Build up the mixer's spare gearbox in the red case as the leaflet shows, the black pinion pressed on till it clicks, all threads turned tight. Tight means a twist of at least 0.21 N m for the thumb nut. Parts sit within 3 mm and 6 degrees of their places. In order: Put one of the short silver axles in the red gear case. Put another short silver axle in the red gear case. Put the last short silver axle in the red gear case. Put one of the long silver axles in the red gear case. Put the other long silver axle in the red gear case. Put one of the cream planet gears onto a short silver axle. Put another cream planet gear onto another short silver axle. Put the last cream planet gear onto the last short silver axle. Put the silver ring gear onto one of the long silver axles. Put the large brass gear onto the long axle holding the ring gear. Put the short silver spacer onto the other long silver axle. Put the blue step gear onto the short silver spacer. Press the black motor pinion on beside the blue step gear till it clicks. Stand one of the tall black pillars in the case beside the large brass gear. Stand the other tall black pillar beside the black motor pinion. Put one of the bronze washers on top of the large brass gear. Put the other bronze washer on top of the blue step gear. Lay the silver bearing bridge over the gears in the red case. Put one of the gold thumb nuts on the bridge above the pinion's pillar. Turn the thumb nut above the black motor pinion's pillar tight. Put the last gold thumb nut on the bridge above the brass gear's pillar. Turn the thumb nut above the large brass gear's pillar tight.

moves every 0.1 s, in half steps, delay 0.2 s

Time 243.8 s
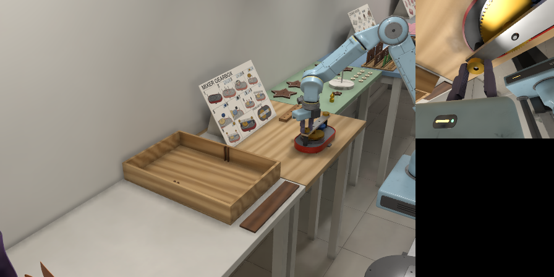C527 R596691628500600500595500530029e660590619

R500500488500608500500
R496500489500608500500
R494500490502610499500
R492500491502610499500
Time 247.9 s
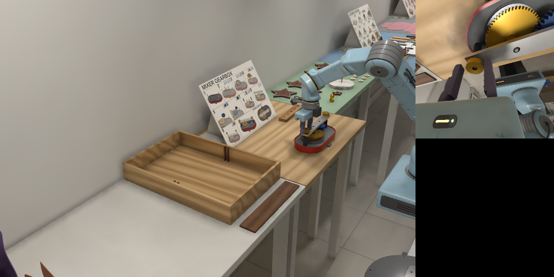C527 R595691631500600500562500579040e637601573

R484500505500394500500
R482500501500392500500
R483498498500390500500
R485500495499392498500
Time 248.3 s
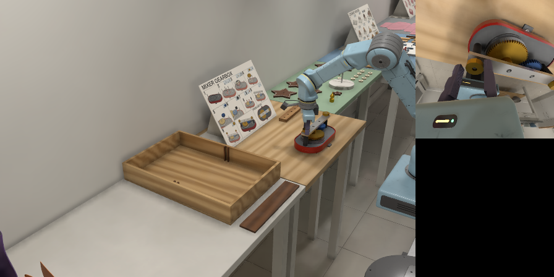C527 R592691632500600500488500599040e640597582

R488500491499392498500
R487500489500390500500
R490500487498394501500
R494500485500394500500
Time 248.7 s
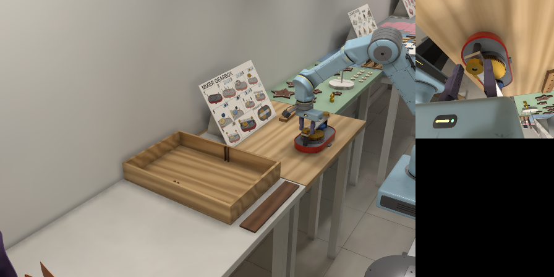C527 R589691630500600501418500558040e643594590

R498500485500394500500
R502500483500394500500
R503500485500392500500
R507500484499392498500
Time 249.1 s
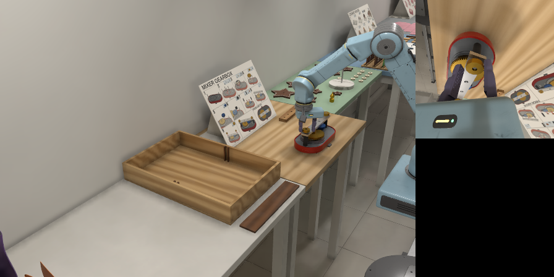C527 R588691627500600500402500479040e647592595

R511500487499394498500
R512500489500394500500
R514500492500392500500
R516500495500392500500
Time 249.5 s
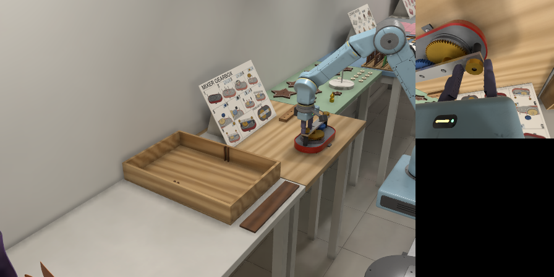C527 R590691624500600500449500414040e651590601

R518500499498394501500
R517500502498392501500
R515500505500392500500
R514500508500390500500
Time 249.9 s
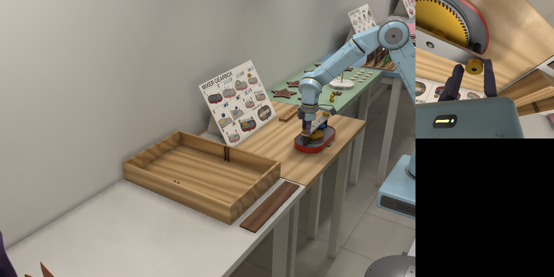C527 R594691623499600500528500404040e656589607

R513500511500394500500
R511500515500392500500e511500523
R506500515500392500500
R505500516500392500500
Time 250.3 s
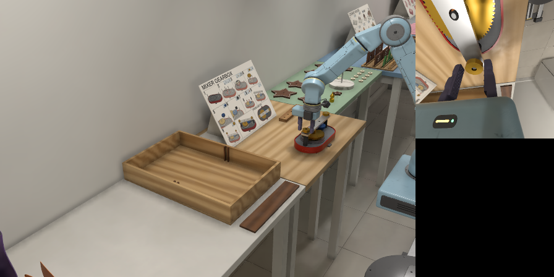C527 R597691626500600500590500456040e659589612

R501500518499392498500
R497500515499394498500
R493502511498412501500
R492500507498436501500
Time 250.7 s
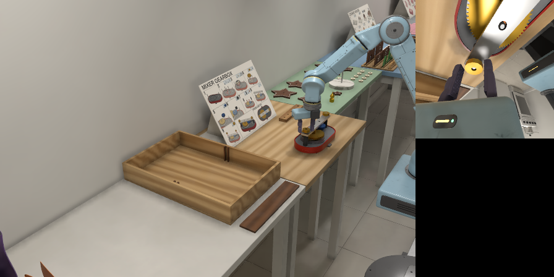C527 R597691629501600500593499536040e661590620

R495500503500464500500
R498500501
hold
hold
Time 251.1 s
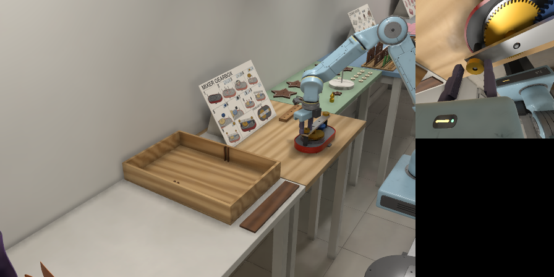C527 R596691630500600500578500563040e661591623

R499500498
R497500499500500500480
hold
hold
R499500498
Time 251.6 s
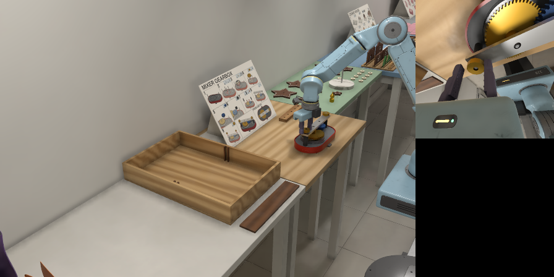C527 R595691630500600500578500563031e661591623

hold
hold
R502500499500504500500
R502500496500526500500
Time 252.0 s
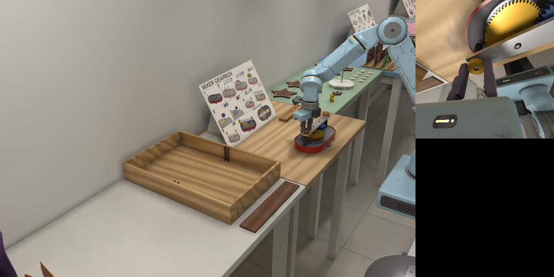C527 R595691630500600500578500563029e661591623

R503500494500552500500
R504500491500578500500
R505500488500600500500
R502500487501606502500
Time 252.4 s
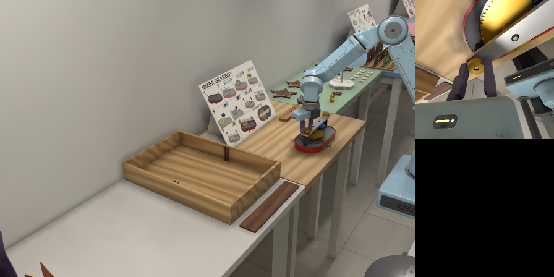C527 R596691629500600500596500529028e660590619

R499500487500608500500
R496500486500610500500
R493500488502610499500
R491500489502608499500
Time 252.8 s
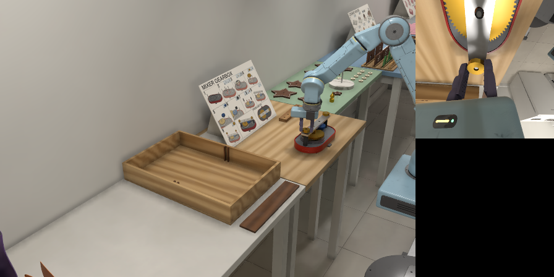C527 R596691626500600500587500450029e658589612

R489500493500608500500
R488500495500610500500
R487500498502610499500
R487500501502608499500
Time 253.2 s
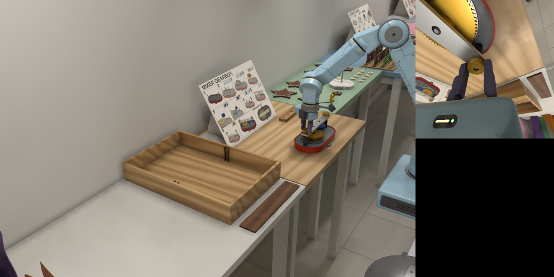C527 R593691624500600500521500402028e655589606

R488500503502610499500
R488500507503610501500
R489500509502610499500e479508468
R493500511502608499500e479508468
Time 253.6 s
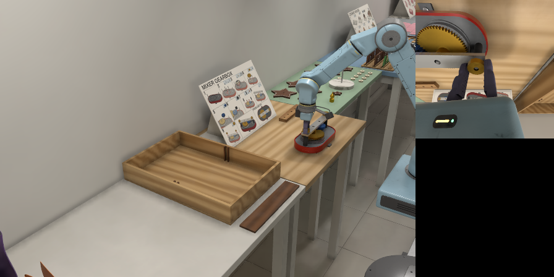C527 R591691624500600500442500418028e651590601

R494500513502606499500e481508472
R496500514502608499500
R499500514502610499500
R504500514502608499500
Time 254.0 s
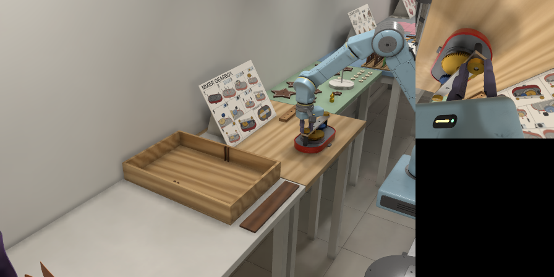C527 R589691627500600500401500488028e647592594

R505500513502608499500
R507500512499610498500
R510500510499608498500
R511500507500608500500
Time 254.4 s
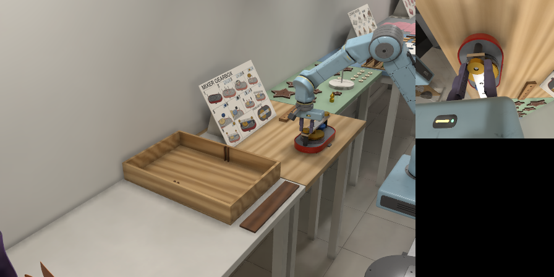C527 R590691630500600500425500566028e643594589

R513500506499608498500
R515500503499608498500
R514500501500610500500
R514500496500608500500
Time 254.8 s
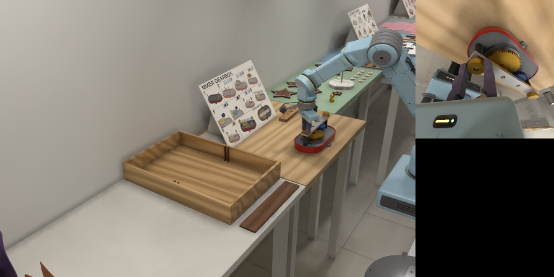C527 R592692631500600500498500600028e640597581

R513500495499604498500
R509500492499588498500
R506500494500564500500
R504500495500536500500
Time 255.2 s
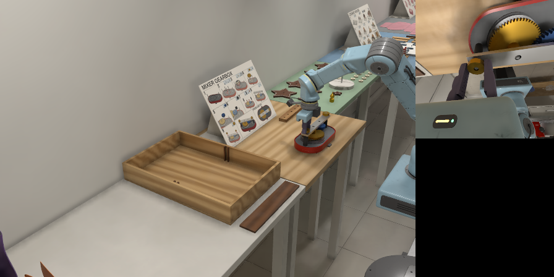C527 R595692630500600500567500574028e636601572

hold
hold
R499500498500498500511
hold
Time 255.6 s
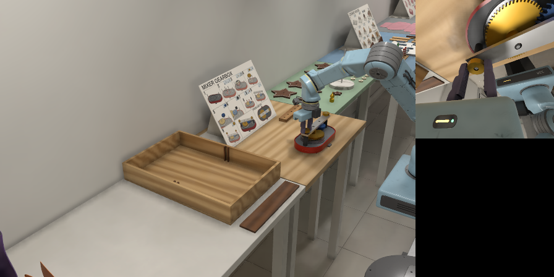C527 R595692630500600500578500562028e635603570

hold
R499500498
hold
R503498501500496500500
R504498502502488499500
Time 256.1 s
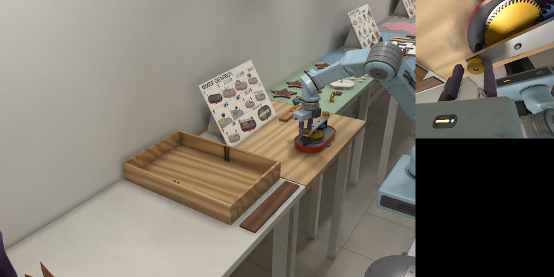C527 R595692630500600500578500562040e635603570

R501500506502468499500
R495500507500446500500
R491500508500422500500
R485500506500402500500
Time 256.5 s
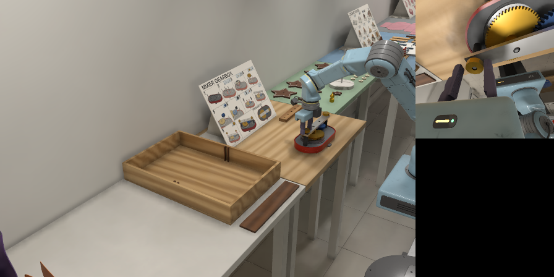C527 R595691631500600500562500579040e637601573

R484500505500394500500
R483500503500392500500
R483498498500390500500
R483498494498392501500
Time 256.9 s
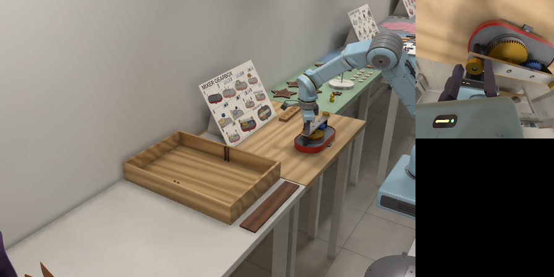C527 R592692632500600501488499599040e640597582

R488500491499394498500
R490500490500394500500
R489500485500392500500
R494500485500394500500
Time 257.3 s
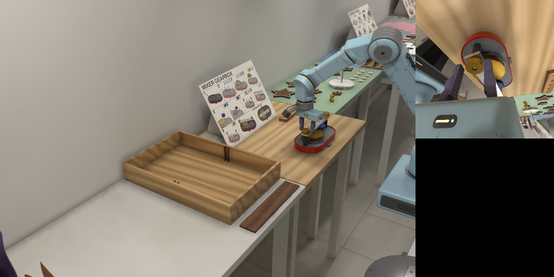C527 R589691630499600500418499558040e644594590

R497500483500394500500
R502500483499394498500
R504500484499392498500
R506500487500392500500
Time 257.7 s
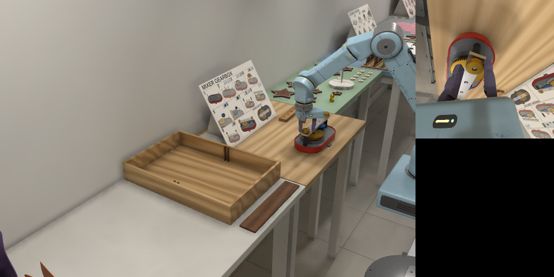C527 R588691626500600500402500479040e647592596

R511500487500392500500
R514500487500392500500
R514500492500392500500
R516500495500394500500
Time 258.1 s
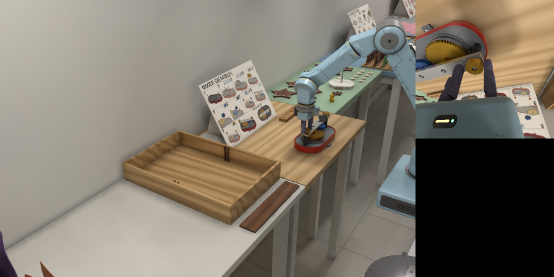C527 R590691623500600500449500414040e651590601

R517502497499394498500
R517500502499392498500
R516500507498390501500
R514500508498390501500
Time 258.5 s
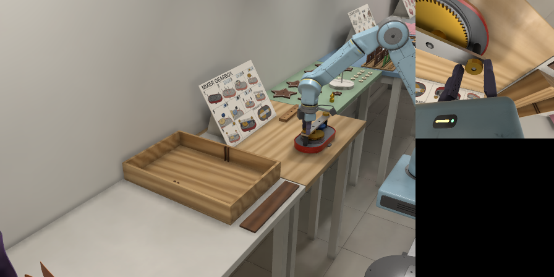C527 R594691623501600500528500404040e655589607

R513500511500394500500
R510500513500392500500e513500522
R507500517500392500500
R505500516500392500500
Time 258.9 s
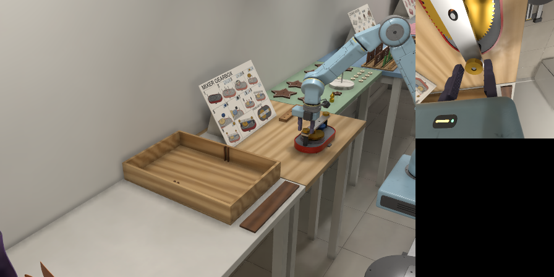C527 R597691625500600500590500456040e659589613

R500500516499392498500
R496500516499394498500
R494500513498412501500
R493500508498434501500
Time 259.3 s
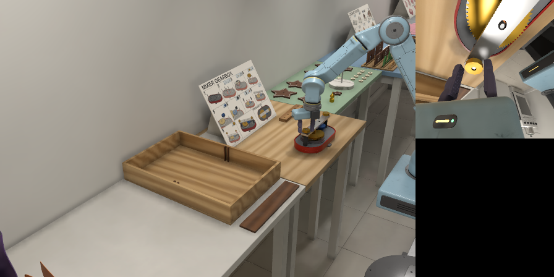C527 R597691629501600501593499536040e660590620

R495500503500464500500
hold
hold
hold
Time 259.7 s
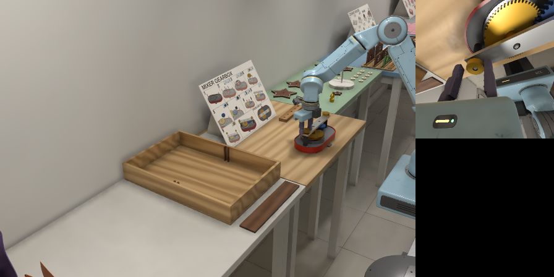C527 R596691630500600501578500563040e661591623

R499502498
R496502498498500501480
R497500499
R498500501500500500500
hold
